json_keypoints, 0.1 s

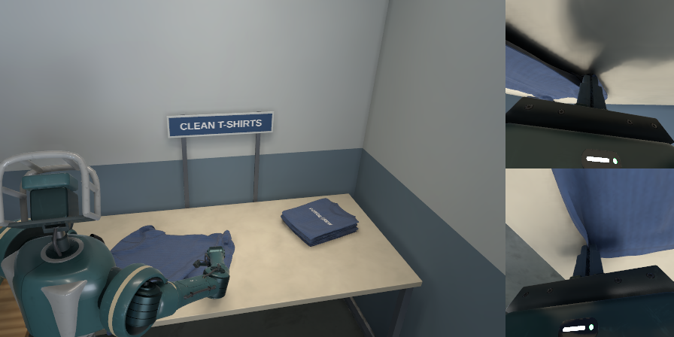R 564 -135 814, 1 1 -100, 92 38 1, 3. L 515 443 825, 59 -27 -76, 42 91 0, 2. Base. Camera -480 -777 2045, 80 38 -46, 44 -90 3
{"right": {"points": [562.7, -135.5, 934.3, 553.2, -139.2, 814.2, 574.7, -130.3, 814.5]}, "left": {"points": [443.7, 475.2, 915.9, 519.6, 452.7, 825.0, 510.3, 432.6, 824.9]}, "base": [0.0, 0.0, 0.000]}

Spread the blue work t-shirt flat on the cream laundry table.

{"right": {"points": [562.1, -136.1, 930.1, 552.1, -140.0, 810.1, 573.4, -131.2, 810.2]}, "left": {"points": [444.4, 475.1, 915.4, 519.6, 451.6, 824.3, 511.1, 433.5, 824.2]}, "base": [0.1, -0.1, 0.000]}
